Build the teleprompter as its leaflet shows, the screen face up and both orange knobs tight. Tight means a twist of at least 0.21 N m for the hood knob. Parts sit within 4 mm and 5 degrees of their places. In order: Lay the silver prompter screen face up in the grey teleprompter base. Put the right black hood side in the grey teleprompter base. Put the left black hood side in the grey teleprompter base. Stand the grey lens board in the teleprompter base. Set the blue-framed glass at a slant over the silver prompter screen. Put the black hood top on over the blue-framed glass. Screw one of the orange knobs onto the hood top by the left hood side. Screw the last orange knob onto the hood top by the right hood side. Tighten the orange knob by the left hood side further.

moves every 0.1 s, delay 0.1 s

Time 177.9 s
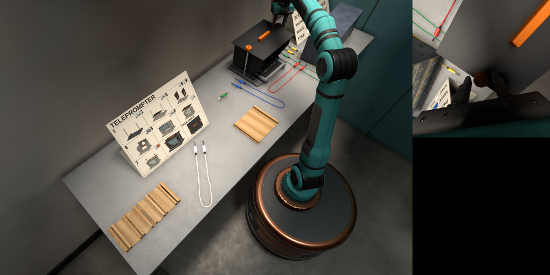C557 R602714574500600500403500477045

R501498499500431500500
R501499499500430500500
R501499499500430500500
R500498498500430500500
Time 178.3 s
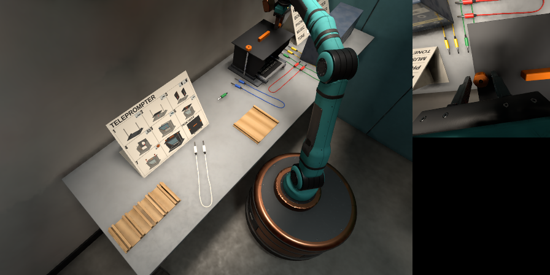C557 R602714574500600500448500414045

R500498498500430500500
R500498499500430500500
R500499499500431500500
R500498499500431500500
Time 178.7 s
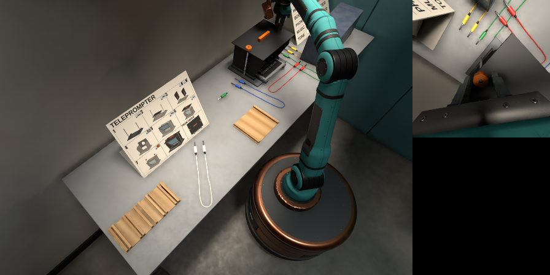C557 R602714574500600500526500403045

R500498499500431500500
R500498499500434500500
R501498499500452500500
R501499498500478500474
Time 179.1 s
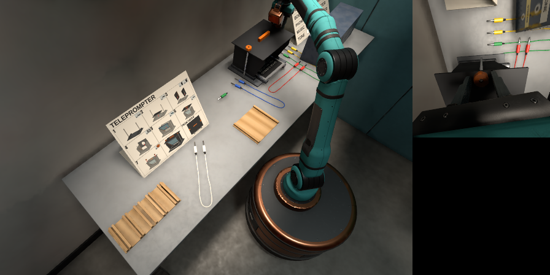C557 R602714574500600500587500451045

R501498498500513500500
R500499498500542500500
R500499498500561500500
R500499498500569500500
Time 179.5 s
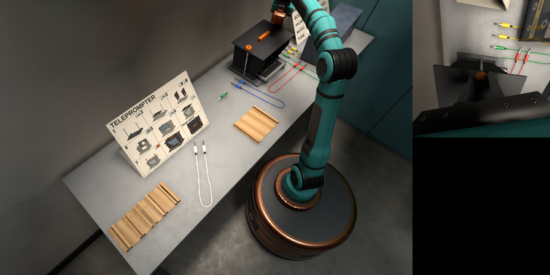C557 R602714574499600500589501454029

R500499498500571500500
R501499498500571500500
R501499498500570500500
R501499498500570500500
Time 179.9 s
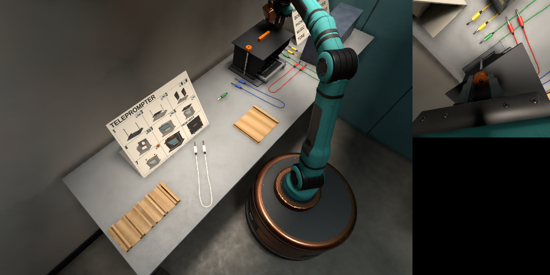C557 R602714574500600500530500405029

R501499498500571500500
R500499498500571500500
R500499498500571500500
R500499498500570501500
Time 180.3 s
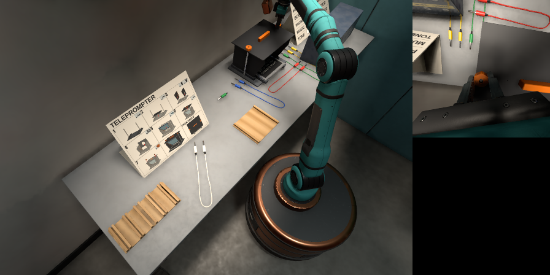C557 R602714574500600500453500412029

R500499498500571501500
R501499498500571501500
R500499498500571501500
R500499498500570501500
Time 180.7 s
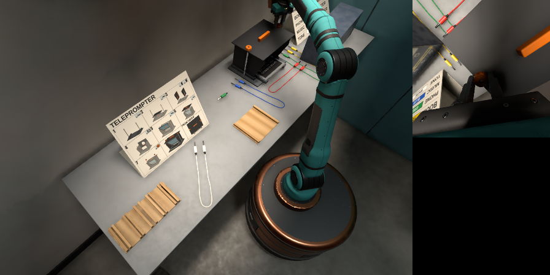C557 R602714574500600500404500473029

R500499498500570501500
R500499498500571501500
R500499498500571501500
R500499498500571500500
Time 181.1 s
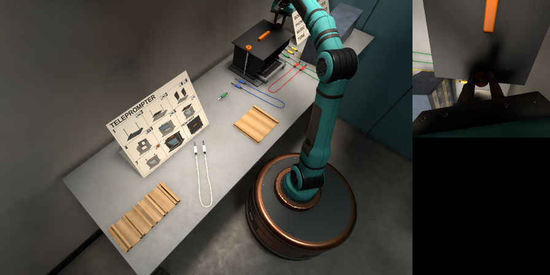C557 R602714574500600500413500550029

R500499498500570500500
R500499498500570500500
R500499498500570500500
R500499498500571500500
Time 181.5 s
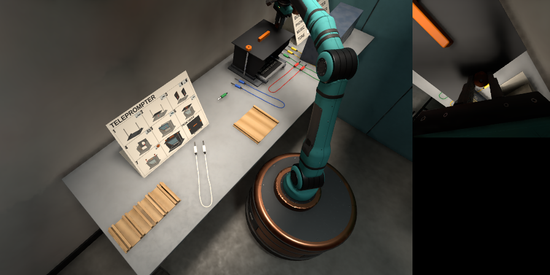C557 R603714574500600500476500597029

R500499498500570500500
R500499498500570500500
R500499498500570500500
R500499498500566500500
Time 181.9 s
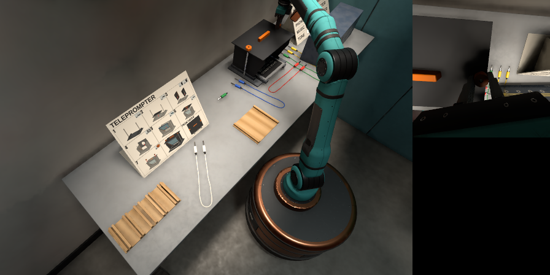C557 R602714574500600500553500584029

R500499498500547500500
R500499498500526500500
hold
hold
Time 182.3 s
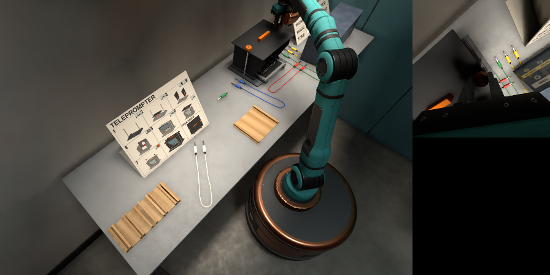C557 R602714574500600500592500539029

hold
hold
R500499498500477500515
R500499498500456500500
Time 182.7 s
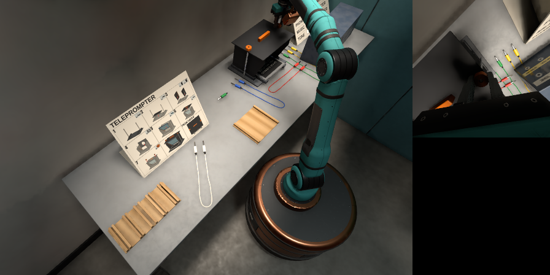C557 R602714574500600500593500537029

R500498498500438500500
R501498499500433500500
R501498499500431500500
R501498499500431500500
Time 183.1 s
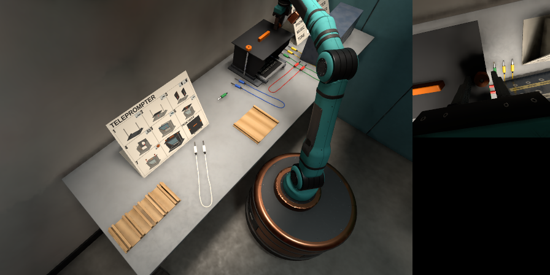C557 R602714574500600500558500581044

R500498499501432500500
R500498499501432500500
R500499498501432500500
R500499498500432500500
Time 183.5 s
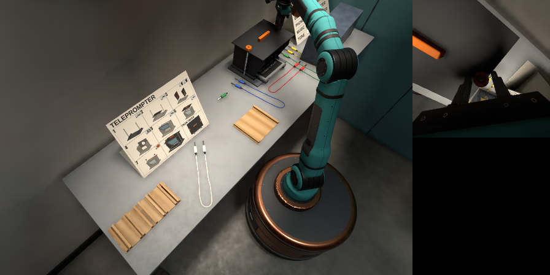C557 R602714574500600500483500599044

R500499498500432500500
R500498499500432500500
R501498499501431500500
R501498499501431500500
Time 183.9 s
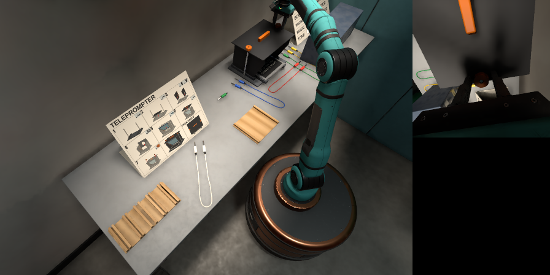C557 R602714574500600500419500558044

R501498498501432500500
R500498498500432500500
R500499498500432500500
R500499499500432500500
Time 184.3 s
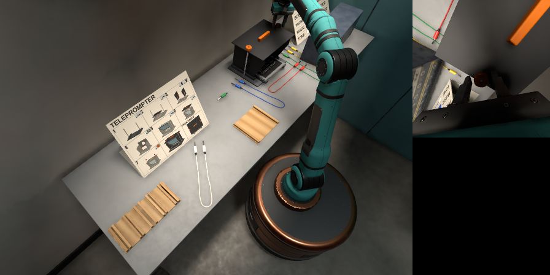C557 R602714574500600500401500483044

R501499499500432500500
R501498499500432500500
R501498499500432500500
R500498499500432500500
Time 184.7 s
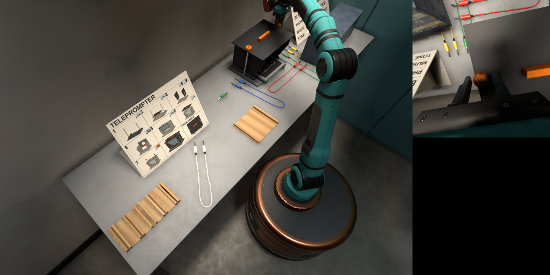C557 R602714574500600500442500419044

R500498499500432500500
R500498498500431500500
R500499498500431500500
R500499498500432500500
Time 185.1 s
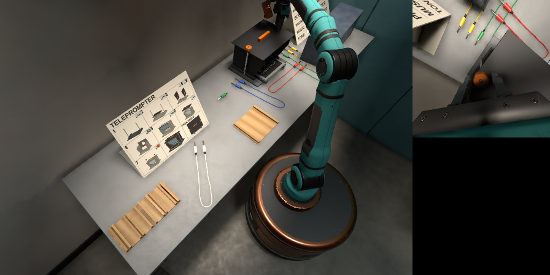C557 R602714574500600500517500401044

R500499499500432500500
R501498499500436500500
R501498499500453500500
hold
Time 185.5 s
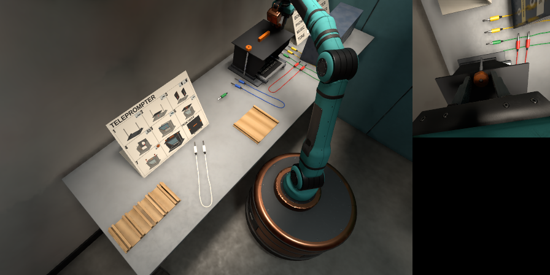C557 R602714574500600500581501442044

hold
hold
hold
R500498499500500500475
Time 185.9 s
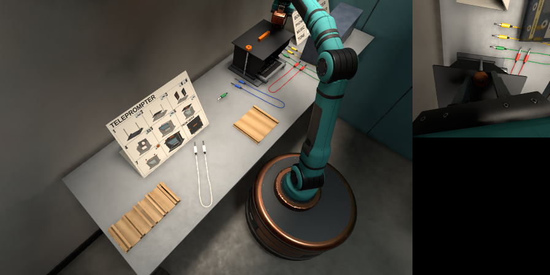C557 R602714574500600500592501461044

hold
hold
hold
R500499498500504500500
R500499498500523500500
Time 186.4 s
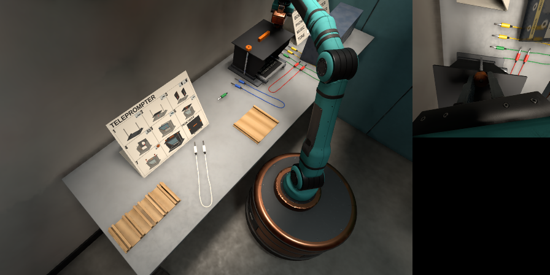C557 R602714574500600500592500461029

R500499498500546500500
R500499498500564500500
R500499498500571500500
R501499498500572500500
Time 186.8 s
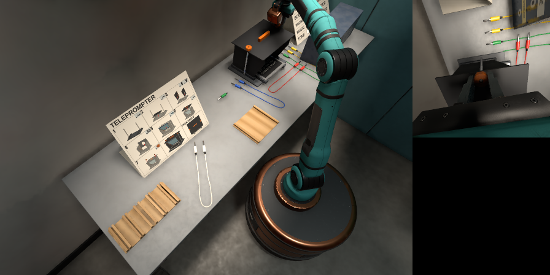C557 R602714574500600500570500428029

R501499498500573500500
R501499498500573500500
R500499498500573500500
R500499498500573500500
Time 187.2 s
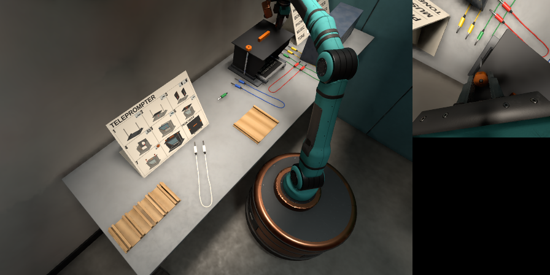C557 R602714574500600500494500400029

R500499498500573501500
R500499498500573501500
R500499498500573501500
R500499498500573500500
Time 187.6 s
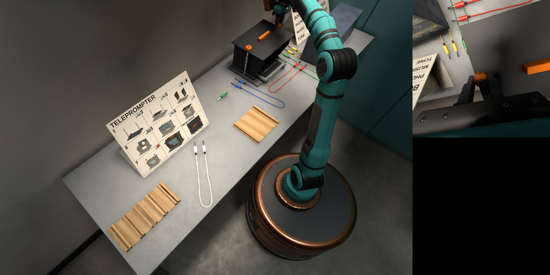C557 R602714574500600500422500438029

R500499498500573500500
R500499498500573501500
R500499498500572501500
R500499498500563500500
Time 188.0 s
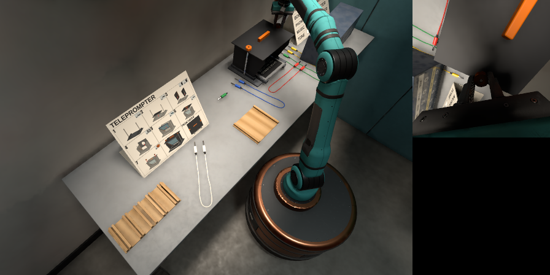C557 R602714574500600500401500516029

R500499498500554500500
R500499498500546500500
R500499498501544500500
R500499498501543500500
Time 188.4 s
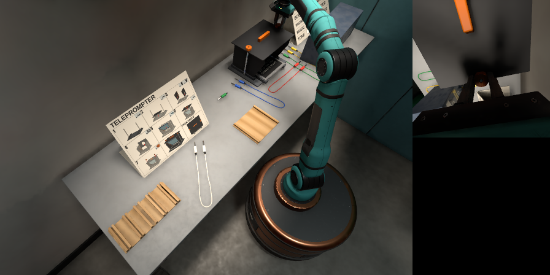C557 R603714574500600500432500573029

R500499498501543500500
R500499498500543500500
R500499498500541500500
R500499498500531500500
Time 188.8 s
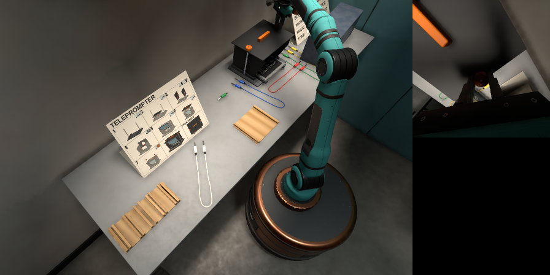C557 R603714574500600500472500596029

hold
hold
hold
hold
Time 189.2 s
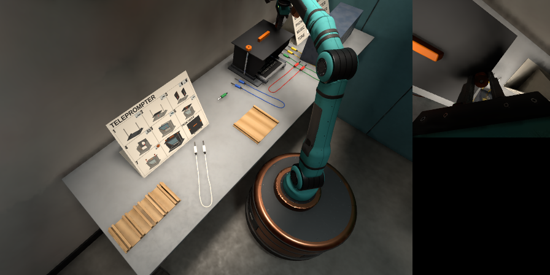C557 R602714574500600500498500600030

R501498498500501500520
hold
hold
hold
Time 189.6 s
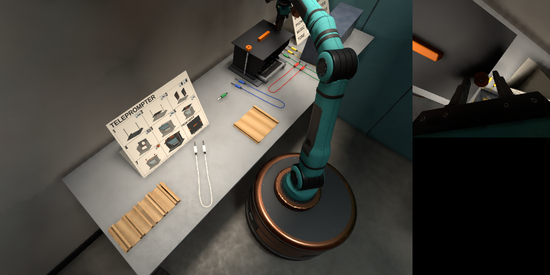C557 R602714574500600500499500600050

R500499499
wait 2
R497488497500498500500
R493479495500495500500
R485473489501489500500
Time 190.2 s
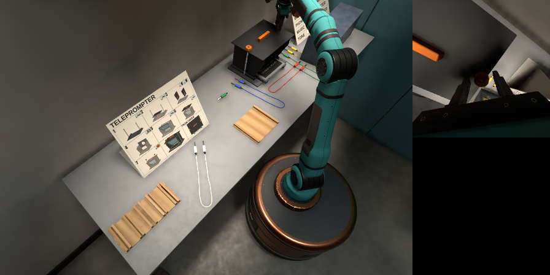C557 R602713574500600500498500600050

R478474483501483500500
R472479474500478500500
R468483467500476500500
R467489460500475500500
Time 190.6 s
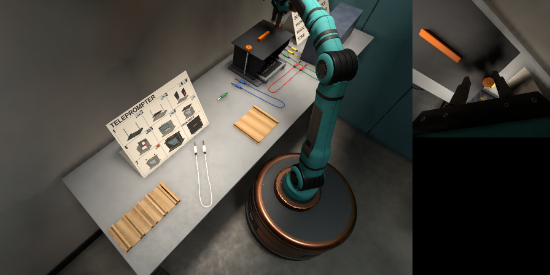C557 R595706568500600500479500598050

R466494456500475501500
R465498456500476501500
R464500457499476500500
R464501458500476500500
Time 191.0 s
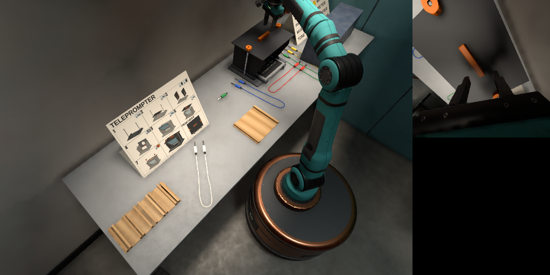C557 R583704555500600500452500588050

R464502458500475500500
R464502458500475501500
R464502457500476501500
R464502458500476500500
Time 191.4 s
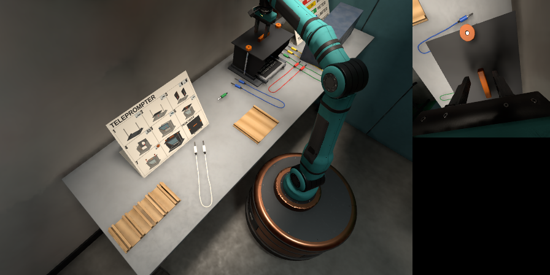C557 R571705541500600500429500571050

R466503459500477500500
R470502464500480500500
R475502471500484501500
R484501481500490501500
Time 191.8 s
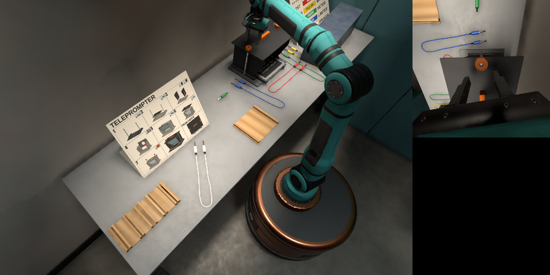C557 R560706529500600501414500551050

hold
hold
hold
hold
R500500499
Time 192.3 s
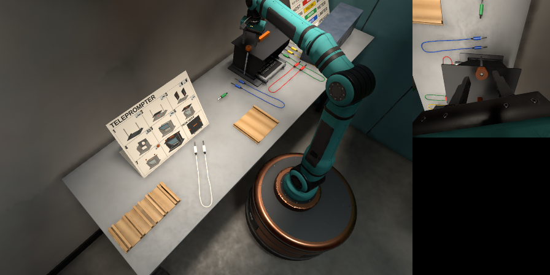C557 R557707526500600500411499545050

R500503499
R500507499
R501511499
R501514500
R501515500
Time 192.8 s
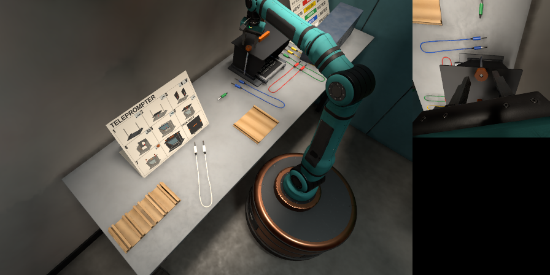C557 R557709526500600500411500545050

R500512500
R500508499
hold
hold
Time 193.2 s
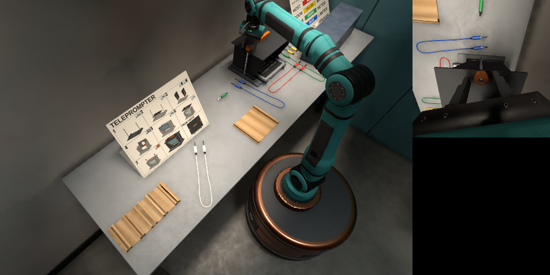C557 R557714526500600500411500545050

R500499499
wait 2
R500499498500478500494
R500499498500456500500
R500499498500437500500
